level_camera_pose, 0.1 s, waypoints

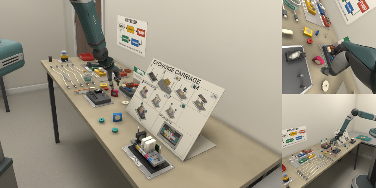R -112 470 1107, 17 99 -4, 38 -2 92, 28, tips 15 17 124, 15 77 125, 6 44 74. Base. Camera 541, 3 42 91, 100 -7 0
R472617527517599496538498592028t500500500i500500500m500500500 B500500500

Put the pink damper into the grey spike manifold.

R471620530514599494539500592027t499500500i500499500
